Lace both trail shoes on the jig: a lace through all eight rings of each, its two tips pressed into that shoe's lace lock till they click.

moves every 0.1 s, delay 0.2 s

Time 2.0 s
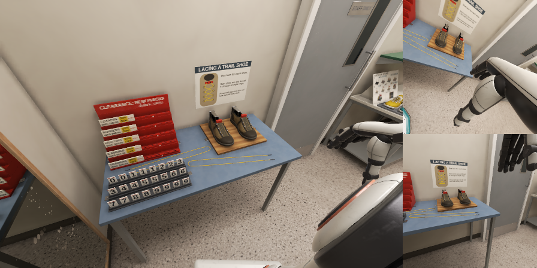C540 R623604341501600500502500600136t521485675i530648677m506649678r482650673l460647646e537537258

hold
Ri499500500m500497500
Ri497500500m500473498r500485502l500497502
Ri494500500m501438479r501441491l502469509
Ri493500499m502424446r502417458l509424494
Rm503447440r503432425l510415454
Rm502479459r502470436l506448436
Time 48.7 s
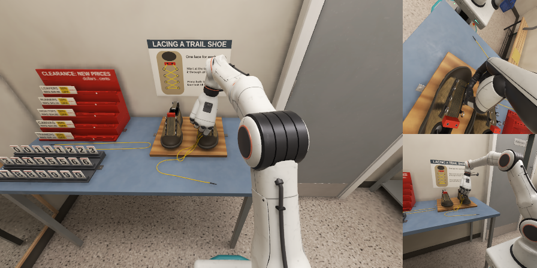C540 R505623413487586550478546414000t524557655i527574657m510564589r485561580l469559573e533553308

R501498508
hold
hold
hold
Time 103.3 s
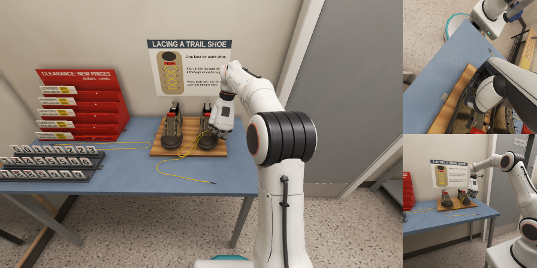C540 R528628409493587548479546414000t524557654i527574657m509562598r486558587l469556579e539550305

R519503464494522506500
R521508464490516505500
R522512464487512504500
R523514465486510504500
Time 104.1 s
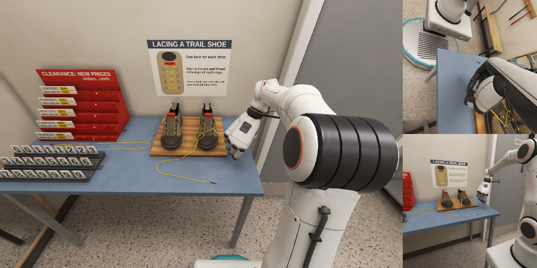C540 R547637377501597523434518427000t524557654i527574657m509562598r486558587l469556579e546543291

R523516477485501501500
R518515484488500500500
R510514492492500499500
R501515499495500499500
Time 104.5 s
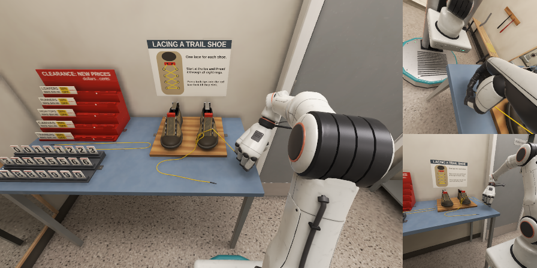C540 R556644366499600504431502428000t524557655i527574657m509562598r486558587l469556579e550546296

R495515503
R496509503
hold
hold
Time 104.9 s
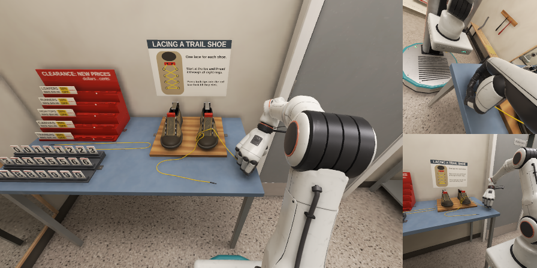C540 R555650366500600499431500428000t524557654i527574657m509562598r486558587l469556579e551549301

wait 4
Ri500497499
Rt501502499i500498499
Rt500499500i501500500
Ri500501500
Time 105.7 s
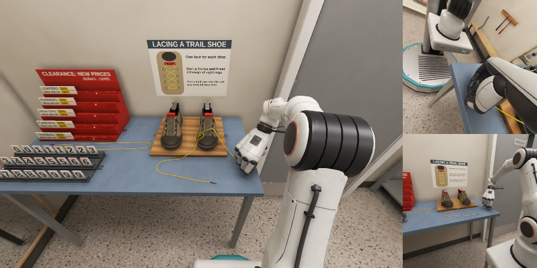C540 R555650366500600500431500428000t524557654i527574657m509562598r486558587l469556579e551548301

Rt500498500i500502500
Rt500497500i499503500
R500500499t500496500i499505501
Rt500492500i498511501m500500503r500500503l500500502
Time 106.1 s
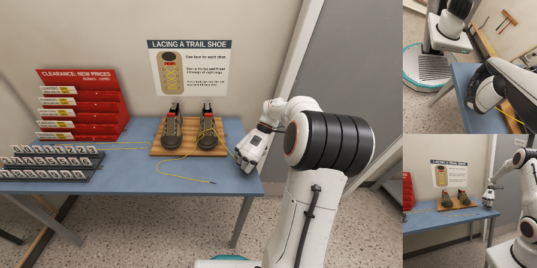C540 R556650366500600500431500428000t524555654i527575656m509562598r486558587l469556579e551549301

Rt500492501i498512501
Rt500495500i498511501m500500503r500500503l501499504
Ri499507501m500500503r500500503l501499503
R498497501t500499500m499500503r500500503
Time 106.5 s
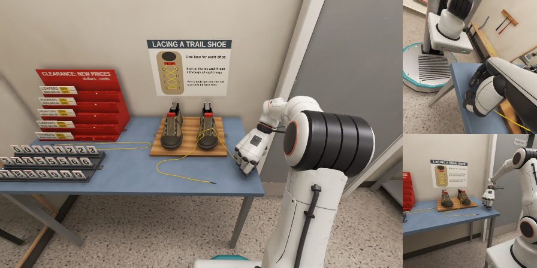C540 R555650366500600500431500428005t524548655i525586656m509562601r486558590l469556581e551548301

R495492504t500501500m499500503l500500502
R490490509i500498500
R485492514i500495500
R487496511r500499501
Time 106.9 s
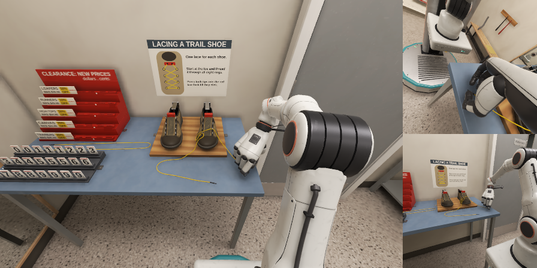C540 R553647369500600500431500428007t524548654i525590657m509561604r486558593l469555584e550549302

R495498505
Rm500501501
hold
R500499499
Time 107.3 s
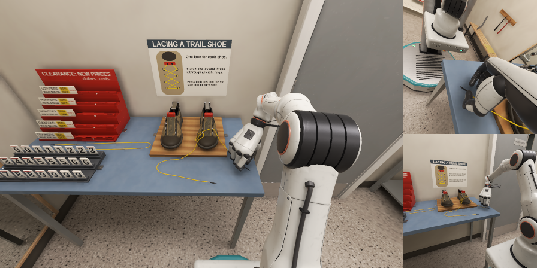C540 R550646372500600500431500428004t524548654i525587657m509561604r486557594l469555585e550550304

hold
hold
hold
hold
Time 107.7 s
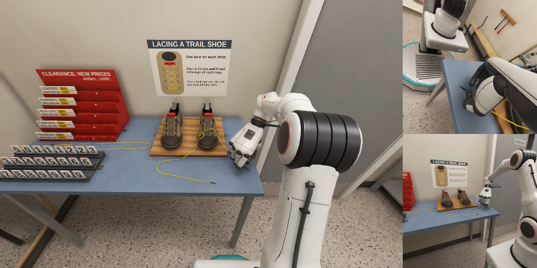C540 R550646372500600500431500428004t524548654i525586657m509562605r486557594l469555585e550550304

hold
Ri501499499
hold
Ri501499500
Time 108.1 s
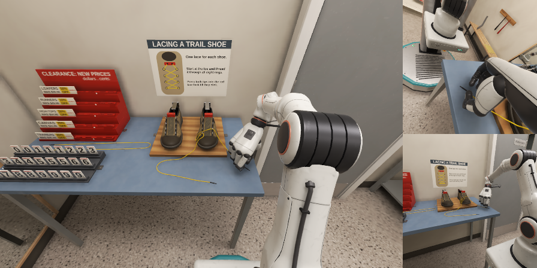C540 R550646372500600500431500428004t524548654i525586657m509562605r486557594l469555585e550550304

Ri499499500
hold
hold
hold
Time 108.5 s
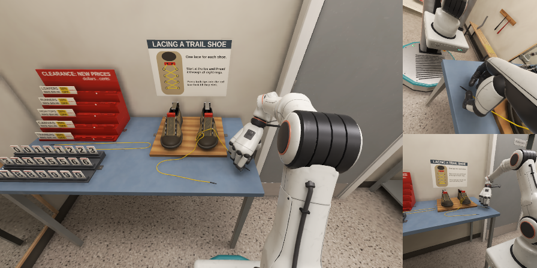C540 R550646372500600500431500428004t524548654i525586657m509562605r486557594l469555585e550550304

hold
hold
Ri501499500
hold
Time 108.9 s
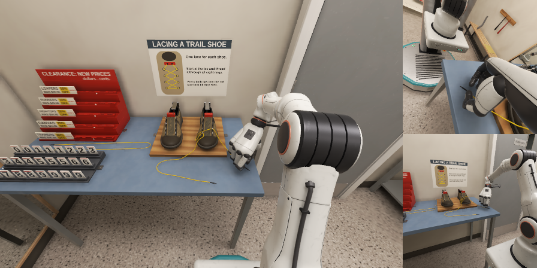C540 R550646372500600500431500428004t524548654i525586657m509562605r486557594l469555585e550550304

hold
Ri499500500
hold
hold
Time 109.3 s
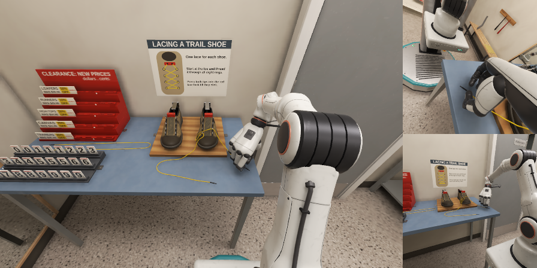C540 R550646372500600500431500428004t524548654i526585657m509562605r486557594l469555585e550550304

hold
R501502499500502500500
R502505499500503500500
R502509498500502500500
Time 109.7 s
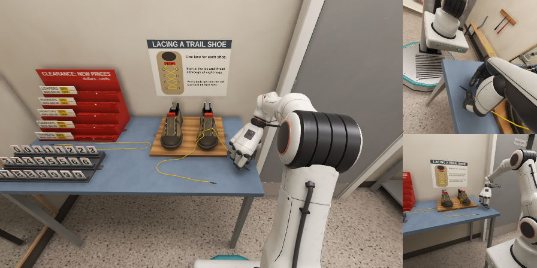C540 R550647372500600500430500429004t524548654i525585657m509562605r486557594l469555585e550550304

R500511498i501500500
R500507499
Ri500500501
Rt500501500r500500499
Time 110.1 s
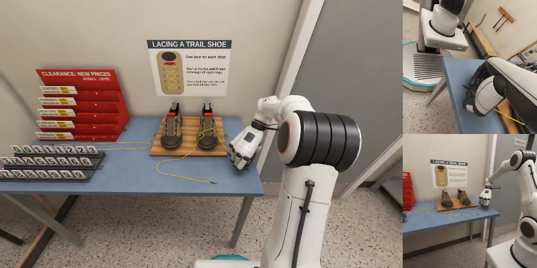C540 R550650372500600499429500430003t524548654i526585655m509562605r486557594l469555585e550550305

Rt500503499i499498499m500500496r500501496l501501497
Rt501504499i500497499r500500496l501501496
Rm500500495r500500496
Rm500500495r500500496l501501496
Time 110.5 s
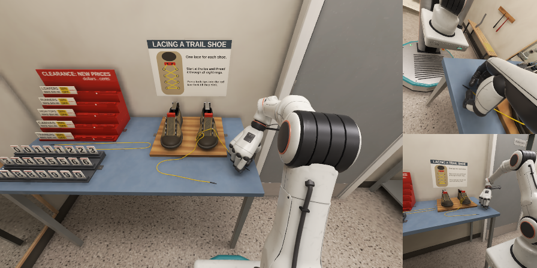C540 R550650372500600500429500430000t524551653i526583654m509562602r486557591l470556582e550550305

Rt500500501i500500501r500500496
Rt500499501m500500496r500501496l500501497
Ri499502502
Rt499498501m500500499r499501500
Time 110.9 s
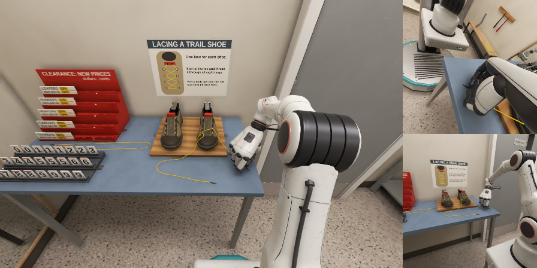C540 R550650372500600500429500430000t525552653i526581654m509562597r486557586l470557578e550550305

Rm500500502r499501502l500499502
Rt500497501m500500504r500500503l501499503
Rt500501500i500500501m500500505r500500503l501499503
Rt501507498i501494498m500500502r500500501l501500501
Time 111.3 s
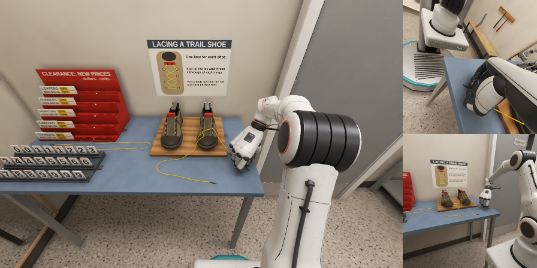C540 R550650372500600500429500430000t524552653i526581655m509562597r486558587l469557579e550550305

Rt502514495i502488495m500500497r500501497l500500498
Rt502517492i503485492m500500496l500501497
Rt502514494i503487494m500500496r500501496l501501497
Rt502514493i503486493m500500496r500501496l501501497
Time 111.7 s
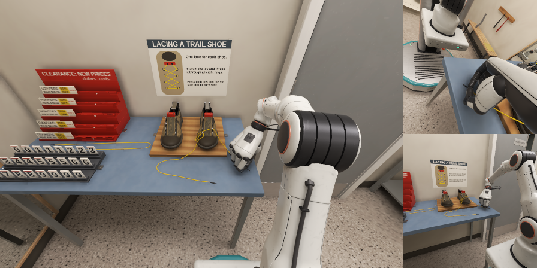C540 R550651372500600500429500430000t525558651i527577653m509562597r486559586l469557578e550550305

Rt501514493m500500496l500501497
Rt501516492i496486493m500500496r499501496l500501497
Ri493490495m500501497l500501497
Rt504513493r499502498
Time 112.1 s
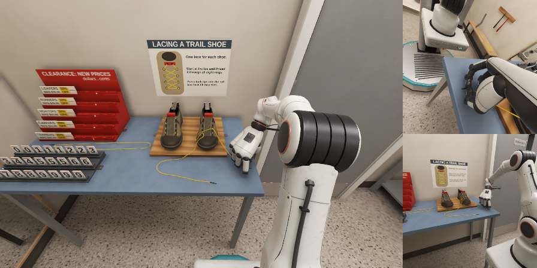C540 R550651372500600500429500430000t523560652i535573653m509562592r486560582l469559574e550550305

Rt505511495i496490495m500501499r500501499
Rt506509496i499490495m500500501r500500501l501500501
Rt506506498i500493497m500500502r500499502l501499502
R499498500t507503499i501496498m500500504r500499503l501499503
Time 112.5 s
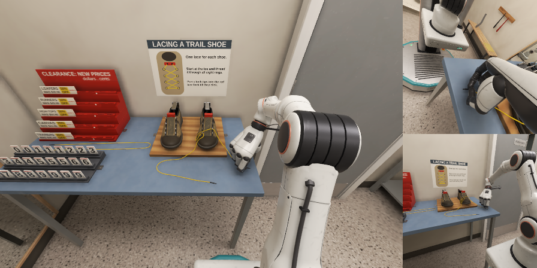C540 R550650372500600500429500430000t518560652i527575655m509563590r486560580l469559573e550550305

R500494499t506501501i500498500m500499505r500499504l501498504
R502488497m500499506r500499505l501499504
R504485496
R503490497t503503499m500500504r500499503l500499503
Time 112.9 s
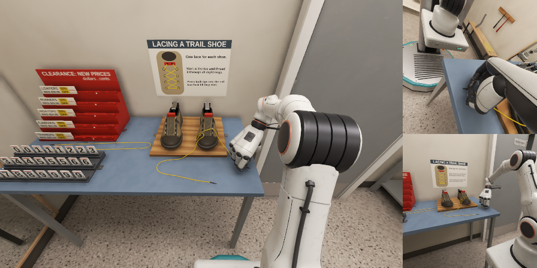C540 R551648371500600500429500430000t522558654i526576656m509562596r486559585l470557577e550550303

Rt502504498i501497498
R500500499i501496498
Rt502505498i501495498l501500500
hold
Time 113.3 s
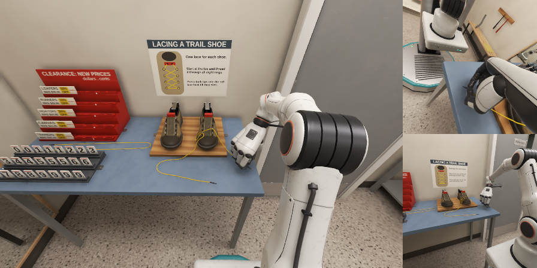C540 R551645371500600500429500430000t524558654i527576656m509562599r486558588l469556580e550549302

Rt502506497i501494497m500500499r500500499l501501499
Rt502507496m500500498
R500500499t502508496i501493496r500501498l500501499
hold
Rt502509495i501492495m500501499l500500499
hold
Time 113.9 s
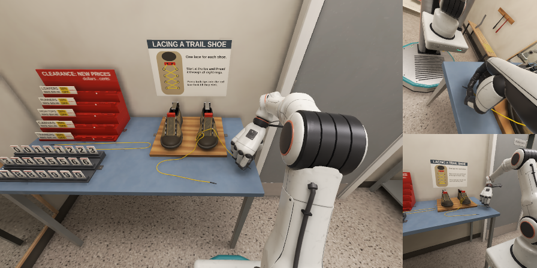C540 R551646371500600500429500430000t524558655i527576657m509562598r486559587l470557579e550549302

Rt502510495i502491495m500500498r500500498l501500499
R499503500
R497508502t502512494i502490494l500500499
R497511502
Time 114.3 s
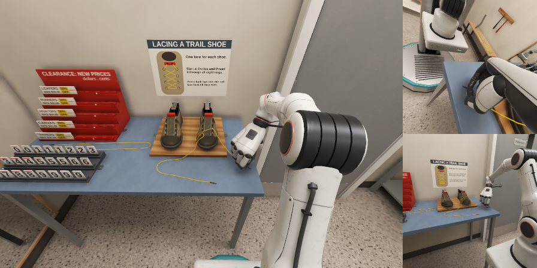C540 R551646371500600500429500430000t524558655i527576657m509562596r486559585l470557578e550549303

R498510501i502488493m500501499r500501499l500501499
R499506500t503513493m500501498r499501498l501501499
hold
Rt503509496i502491496
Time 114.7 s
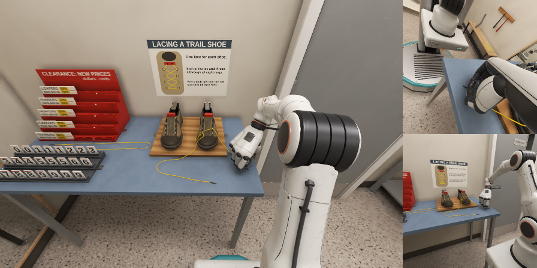C540 R550650372500600499429500430000t523558654i526576656m509563594r486559584l469558576e550550305

Rt502506497i501494497m500500501r500500501
Rt502504499i501497499m500500503r500499502l501499502
Rt501502499i500498499r500499503
Rt501497500i500503500m499498505l500499502
Rt501492500i499508500m499499507r500500503l500499502
Rt500491501i498509501m499500507r500500503l500499502
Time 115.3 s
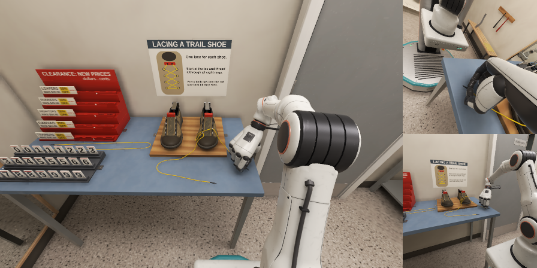C540 R550650372500600500429500430000t524557654i527576656m509562597r486558586l470557578e550550305

Rt500492501i498509502m500500503r500500503l500500502
Rt499494501i498507502m500500503r500500503l501500502
Rt500495501i499506502r500500503l501500502
Ri499505502r500500503l501500502
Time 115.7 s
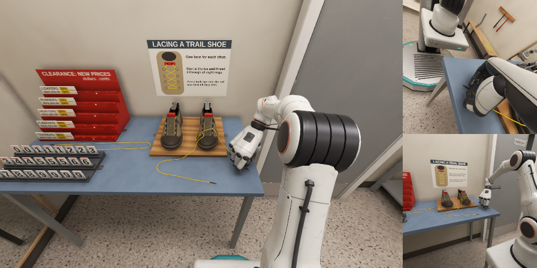C540 R550650372500600500429500430002t524549654i526584655m509562604r486558590l469556581e550550305

R500499499r500499502l500500502
R499495500t500499501i499504502r500499502l500500502
R497492502t500501500i499502501
R495492505t500505499i500496499m500500498r500500499l501500500
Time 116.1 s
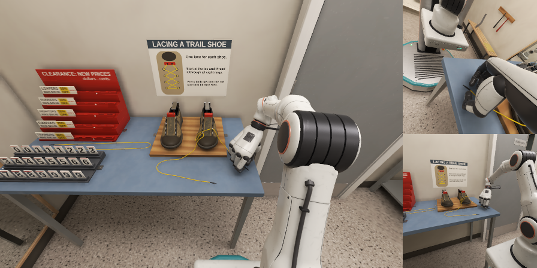C540 R550649372500600500429500430008t524545655i525588657m509562606r486557593l469556584e550550304

R495495504t500508497i501493497m500499495r500500496l501501496
Rt500501500i500498499m500501500r500499500l501499500
R500499499t500502499i500497499m500500499r500500499l500500499
Rt500497501i500501501m500501503r500500503l500500502
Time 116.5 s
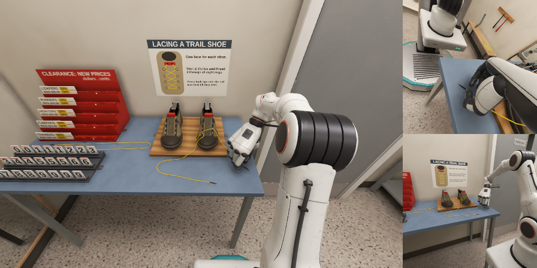C540 R548647374500600500429500430000t524551653i526584655m509561602r486557591l470556582e549551305

Rt500498501l500500502
hold
hold
hold
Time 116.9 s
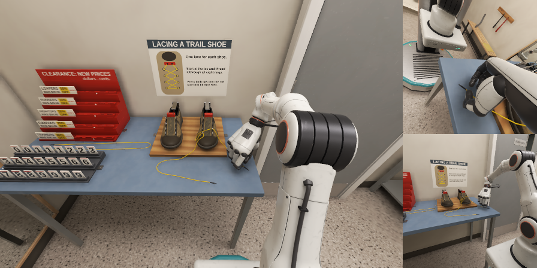C540 R548647374500600500429500430003t524549654i526585656m509562605r486557594l470556585e550551305

hold
hold
hold
hold
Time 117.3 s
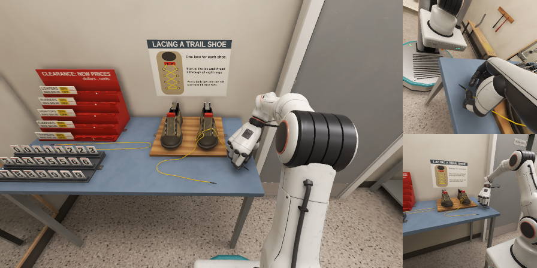C540 R548647374500600500429500430003t524549655i526585656m509562605r486557594l470556585e550551305

hold
hold
hold
hold
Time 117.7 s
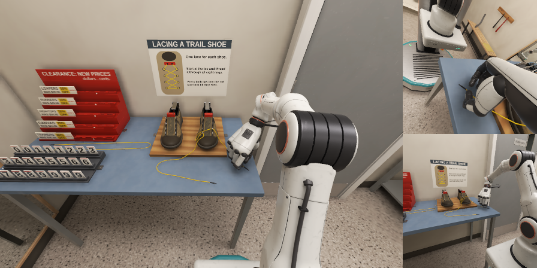C540 R548647374500600500429500430003t524549655i526585656m509562605r486557594l470556585e550551305

hold
R503501496500502500500
R505503494500503500500
R503503495
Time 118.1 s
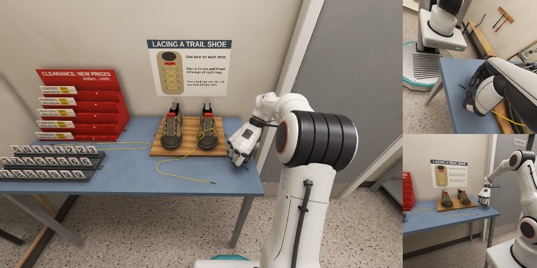C540 R549648373500600500428500431003t524549655i526585656m509562605r486557594l470556585e550550305

R501503498500501500500
R500505499
R500506499
hold
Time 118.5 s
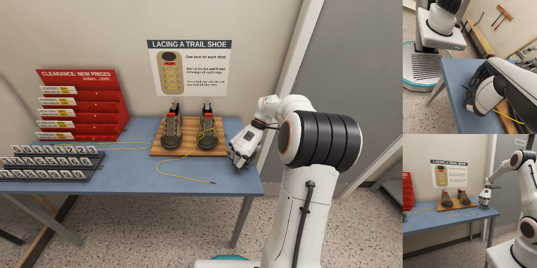C540 R549650372500600499426500432003t524549655i526585656m509562605r486557594l470556585e550550304

hold
Ri499501501
hold
Ri499501502
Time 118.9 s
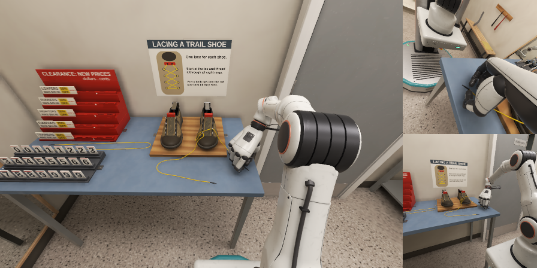C540 R549650372500600499426500432003t524549654i526584656m509562605r486557594l470556585e550550304

hold
hold
Rt500505500i500496501
hold
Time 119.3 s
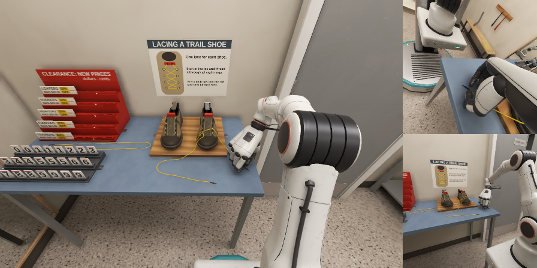C540 R549650372500600499426500432003t524548654i525584656m509562605r486557594l470556585e550550305

Ri500496501
Rt500503500i500496501
Rt500503500i500496501
Rt500503500i500496501
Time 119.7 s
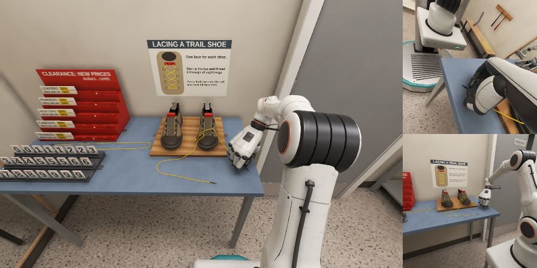C540 R549650372500600499426499432000t524554654i526579656m509562605r486557594l470556585e550550305

Rt500503500i500496501
Rt500504500
Rt500502499i500498500r500500499
Rt502509495i502492495m500500497r500501496l501500497
